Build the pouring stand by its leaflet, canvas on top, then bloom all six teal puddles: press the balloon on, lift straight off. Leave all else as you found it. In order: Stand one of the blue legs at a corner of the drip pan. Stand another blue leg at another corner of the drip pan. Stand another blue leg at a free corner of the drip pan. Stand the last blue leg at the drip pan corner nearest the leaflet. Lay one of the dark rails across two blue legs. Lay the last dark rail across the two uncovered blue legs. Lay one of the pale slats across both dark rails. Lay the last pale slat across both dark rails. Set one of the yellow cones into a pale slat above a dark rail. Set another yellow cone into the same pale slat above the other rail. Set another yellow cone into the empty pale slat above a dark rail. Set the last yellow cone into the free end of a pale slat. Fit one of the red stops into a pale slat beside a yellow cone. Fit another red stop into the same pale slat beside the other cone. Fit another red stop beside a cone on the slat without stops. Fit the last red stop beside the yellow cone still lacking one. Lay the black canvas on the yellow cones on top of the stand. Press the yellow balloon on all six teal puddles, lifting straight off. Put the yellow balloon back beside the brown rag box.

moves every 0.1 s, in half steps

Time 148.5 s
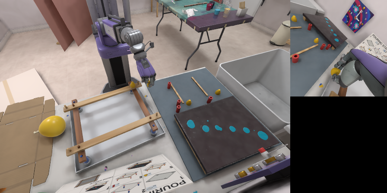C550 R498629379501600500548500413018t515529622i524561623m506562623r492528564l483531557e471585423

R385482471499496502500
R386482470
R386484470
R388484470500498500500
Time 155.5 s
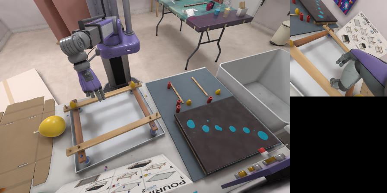C550 R440623357491599511555514417048t515516622i523579623m506579623r492532578l482532570e426576396

R615500518l500500501
R614502520497500497500
R616504520
R614504520497500497500
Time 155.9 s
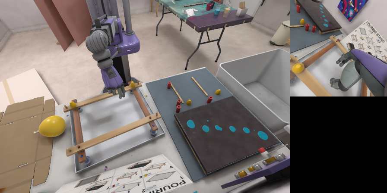C550 R466624361492599509555512417048t515516622i523579623m506579623r492532578l482532570e445577401

R615504518
R612506519497500497500
R612506519
R612506519497498497500
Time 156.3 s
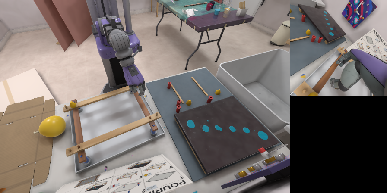C550 R489625365493599508555510417048t515516622i523579623m506579623r492532578l482532570e463579405

R615506518497498497500
R614506520497500497500
R614506520497500497500
R612506519
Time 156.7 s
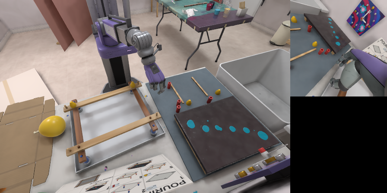C550 R509627368495600506555508417048t515516622i523579623m506579623r492532578l482532570e482580408

R612506519497500497500
R613506517
R612508519497500497500
R612508519
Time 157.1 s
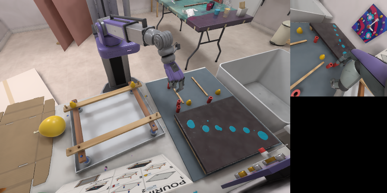C550 R535629373496600505555506417048t515516622i523579623m506579623r492532578l482532570e502582411

R614508520497500497500
R611508518
R612510519497500497500
R611512518
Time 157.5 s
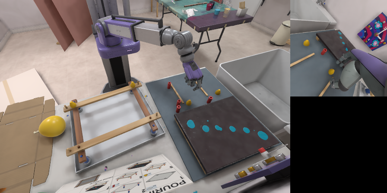C550 R559631377497600503555504417048t515516622i523579623m506579623r492532578l482532570e522584414

R612512519497500497500
R612514519497500497500
R612516519
R611520518497498497500
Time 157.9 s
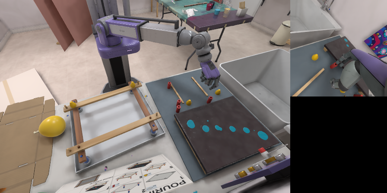C550 R581635381498600502555503417048t515516622i523579623m506579623r492532578l482532570e542587417

R609522517
R598526517497500497500
R581532515
R556532513
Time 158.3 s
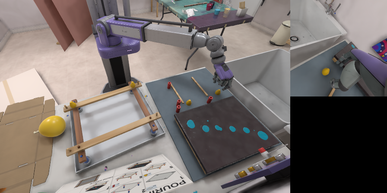C550 R600641384499600500555501417048t515516622i523579623m506579623r492532578l482532570e560592419

R529526504498500499500
R510518502
hold
hold
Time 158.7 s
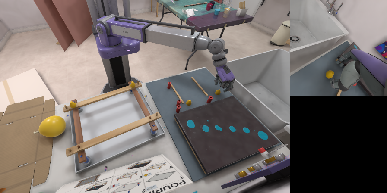C550 R603645384499600500555500417048t515516622i523579623m506579623r492532578l482532570e564596420

R497496501
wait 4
R497496501
hold
hold
hold
R497512501t500503500i500497500m500496500
R497528501t500507500i500493500m500492500
R497540501t500510500i500490500m500490500
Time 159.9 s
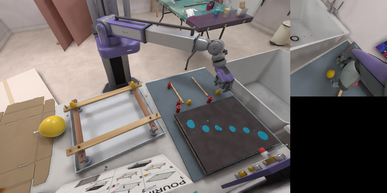C550 R603647385499600500555500417042t515518622i523576623m506575623r492532578l482532570e564598420

R497540501501498498500t500509500i500489500m500489500
R497532501t500509500i500490500m500494500
R497522501t500508500i500495500m500494500
R497514501t500504500i500496500
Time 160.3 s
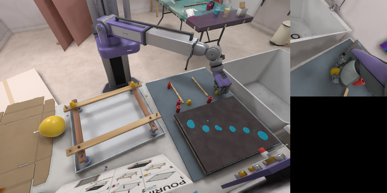C550 R603654384500600500556500417020t515529622i523564623m506565623r492532578l482532570e563604420

R497508501t500500499i500499500m500499500
Rt500507497i500495499m500496498r500499498l501500499
Rr500499496l501500497
Rt500508498i499495499m500495498l501499497
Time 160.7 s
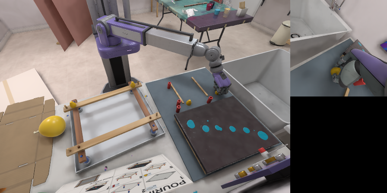C550 R603655384500600500556500417019t515530621i524563623m506564623r492531576l482532568e563605420

R497502501t500509498i499495499r500499496l501499496
R496492500r500499496l501499496
R490480498
R476460491500502500500t501507498i499496499m500496499r500499496l501500498
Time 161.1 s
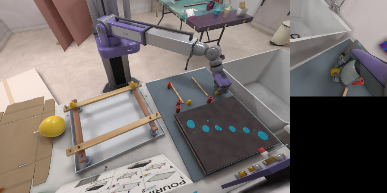C550 R602653384500600500556500417014t515533621i524561623m506562622r492530572l483531564e563604420

R459444483i499496499m500497499
R437436473r500500498l500501501
R419440465500502500500m500497499
R407446459
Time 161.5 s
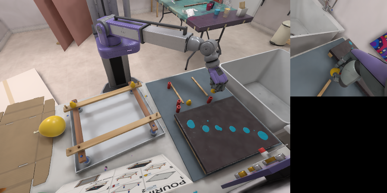C550 R589641378500600500555500416014t516532621i523561622m506562622r492530571l482531563e553594416

R401452457500504500500
R397456455
R398462453
R396466452499502502500
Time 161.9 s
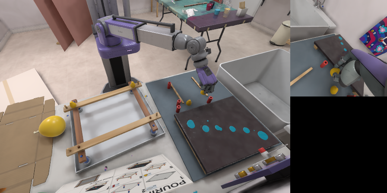C550 R569633368500600500554500416014t516532621i523561622m506562622r492530571l482531563e536587408

R396468454499504502500
R396472454500504500500
R396476454500504500500
R393478451
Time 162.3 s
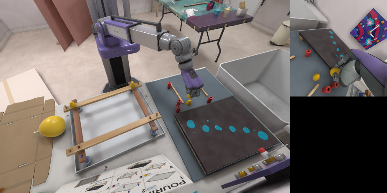C550 R551629359500600500552500414014t516532621i523561622m506562622r492530571l482531563e518583401

R394480453499504502500
R392482452
R392482452500504500500
R392482452
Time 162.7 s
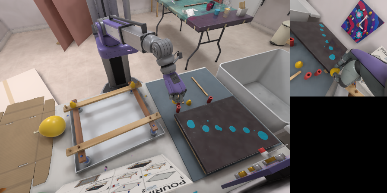C550 R528625348500600500549500413014t516532621i523561622m506562622r492530571l482531563e501580393

R392482452500504500500
R394482453
R395484451499504502500
R392484452
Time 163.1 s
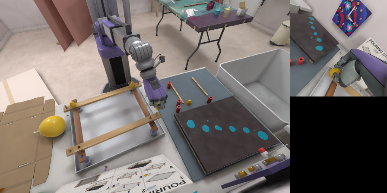C550 R507622338500600500548500412014t516532621i523561622m506562622r492530571l482531563e483577384

R392484452500504500500
R392484452
R392486452500504500500
R394488453
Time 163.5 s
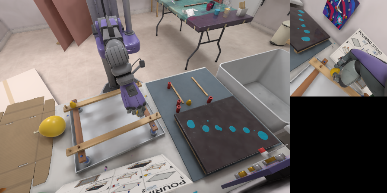C550 R486620327500600500546500411014t516532621i523561622m506562622r492530571l482531563e466575375

R392488452499504502500
R394490453
R394492453497504501500
R394496453
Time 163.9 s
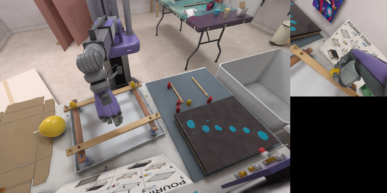C550 R465618317500600500544500410014t516532621i523561622m506562622r492530571l482531563e449574366

R392500452500504500500
R394506453500504500500
R394512453
R396516454499504502500
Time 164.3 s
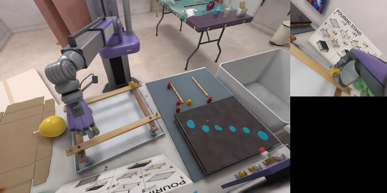C550 R447620308500600500542500409014t516532621i523561622m506562622r492530571l482531563e431575357

R399522456
R414528462
R432532471500502500500
R459530483t500504499r499500500
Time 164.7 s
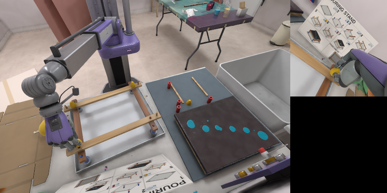C550 R428626299500600500541500409014t516532621i523561622m506562622r492530571l482531563e416579348

R479524493
R494512499
hold
hold
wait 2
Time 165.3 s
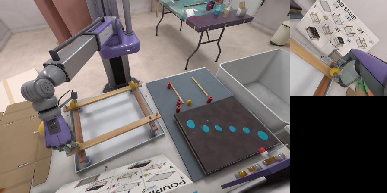C550 R427629299500600500540500409014t515532621i523561622m506561622r491530571l482531564e414582347

R501498503
R503498503
hold
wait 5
R499494502
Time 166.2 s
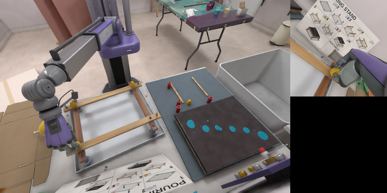C550 R427629299500600500540500409014t515532621i523561622m506561622r491530571l482531564e415582347

R500488500
R500486500502500501500
R502486501503500499500
hold
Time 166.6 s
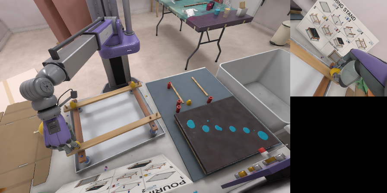C550 R427628298500600501540501408014t515532621i523561622m506561622r491530571l482531564e415581347

hold
hold
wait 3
R499504502
R499512502
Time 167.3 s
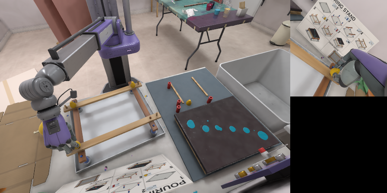C550 R427628298500600502540501409014t515532621i523561622m506561622r491530571l482531564e415581347

R499520502
R499524502
R499522502
R499516502
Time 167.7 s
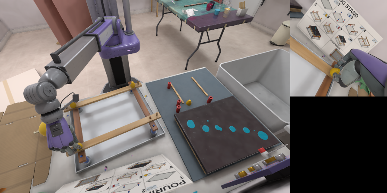C550 R427632298500600502540501409014t515532621i523560622m506561622r491530571l482531564e415585347

R499506502
R499504502
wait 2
R499502502t500503500i500499500m500499500
Rt500501500i500501500m500501500
R499500502t500499500
Ri500501500m500501500
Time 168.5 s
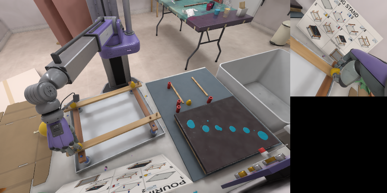C550 R427633299500600501540501409016t515531622i523561622m506562622r491530571l482531564e415585347

R499498502t500499500i500501500m500501500
R499496502t500498500i500502500m500502500
R499494502t500495500i500506500m500506500r500500501
R499490502t500491500i500510500m500511500r500501503l500500503
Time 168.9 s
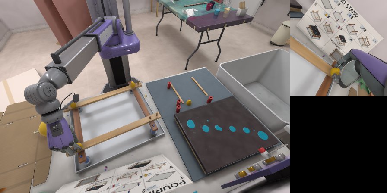C550 R427632299500600502540501409021t515528622i523564622m506565622r491530572l482531564e415585347

R501480503t500489500i500512500m500512500l500500504
R506472505t500491500i500511500m500510500r500501503l500500504
R523460513m500506501r500501503l500501504
R540452523500498500500
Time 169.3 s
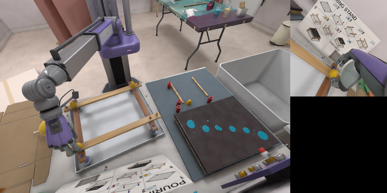C550 R429628299500600501540501409045t515518622i524578623m506578622r491531576l482531568e416581348

R564450534r500500502
R579458543500496500500l501501502
R594468550
R599476552500496500500
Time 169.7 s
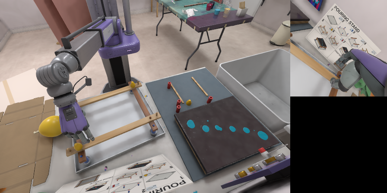C550 R444619307500600501542501409047t515517622i524579623m506579623r491531579l482532570e429574355

R601486553500496500500
R599494552500496500500
R601498553498496499500
R601502553498496499500
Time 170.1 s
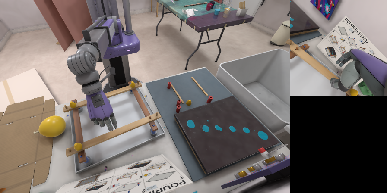C550 R464618318499600501544501410047t515517622i524579623m506579623r491531579l482533570e446573365

R601504553501496498500
R601506553501496498500
R601508553500496500500
R601510553500496500500
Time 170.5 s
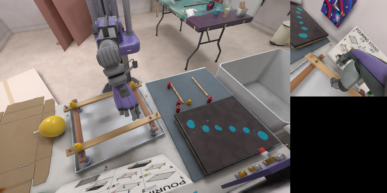C550 R484620329499600500547501412047t515517622i524579623m506579623r491531579l482533570e462575375

R599510552501496498500
R599510552501494498500
R601510553
R600512550498496499500
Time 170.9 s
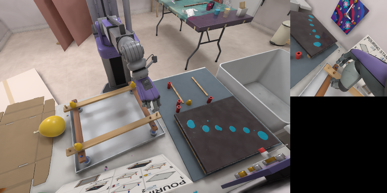C550 R504622339499600501549501413047t515517622i524579623m506579623r491531579l482533570e479577384

R599514552498496499500
R597518551500496500500
R597520551501496498500
R597522551501496498500
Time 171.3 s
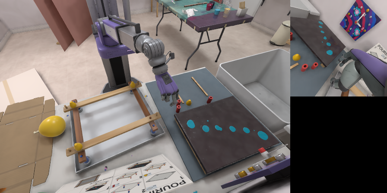C550 R525626350499600500552500414048t515517622i524579623m506579623r491531579l482533570e495580393

R596528551501496498500
R594534550500496500500
R590540548498496499500
R585544546498496499500
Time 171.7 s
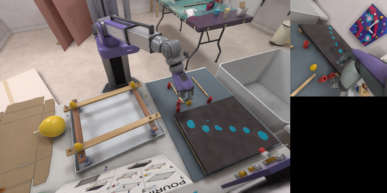C550 R541632359499600500554501416048t515517622i524579623m506579623r491531579l482533570e511586402

R571548537
R553548529501498498500
R529538518501498498500
R513528510
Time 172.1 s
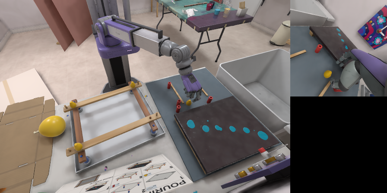C550 R555643366499600500555500417048t515517622i524579623m506579623r491531579l482533570e521595407

R503512503
R499504502
hold
hold
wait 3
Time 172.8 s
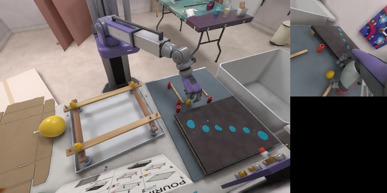C550 R556645367500600500555500417048t515517622i524579623m506579623r491531579l482533570e521596407

R496496500
hold
R496498500
hold
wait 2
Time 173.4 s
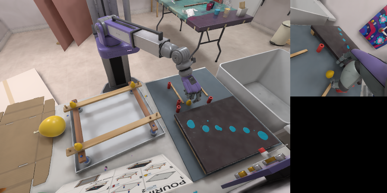C550 R556645366500600500555500417048t515516622i524579623m506579623r491531579l482533570e521596407

R498512499t500503501i500497501m500496500
R498528499t500506501i500493501m500493500
R498540499t500509500i500490500m500490500
R499538502t500511500i500491500m500489500
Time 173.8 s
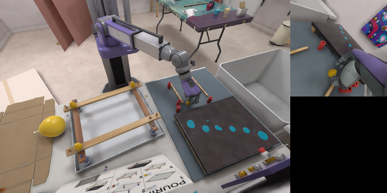C550 R556651366500600500555500417032t515523622i524570623m506570623r491531579l482533570e521601406

R499534502t500511500i500491500m500495500
R499524502t500503500i500493500m500495500
R497514501t500503500m500496500
R497508501t500503498m500498499r500500499
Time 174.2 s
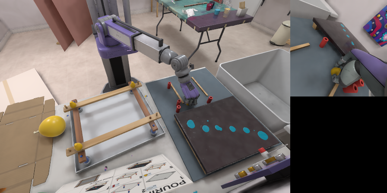C550 R556655366500600500555500417021t515528623i524564623m506564623r491531579l482533570e521605407

Rt501511497i499495499m500498499r500499496l500499498
Rt501512496l501499496
Rt502513496i499492498m500496498r500499496
R497498501t502513496m500495498r500499496l502499496
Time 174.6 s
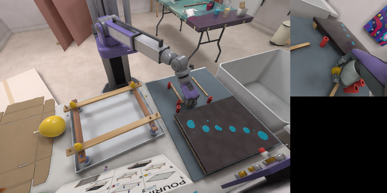C550 R556656366500600500555500417020t515530622i524565623m506565623r492531575l482531567e521606407

R497488501t502514496i499491498m500494498r500499496l501499496
R496476500r500499496
R489456495r500499496l501500496
R476442489r500499496l501500496
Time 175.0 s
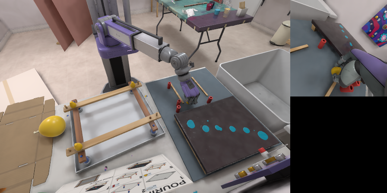C550 R555652366500600500555500417020t515530622i525565623m506565623r492529571l483530562e520602406

R460434477t503514496r500499496
R441436466i498490498r500499496l500500497
R425442457r500500496
R416450453
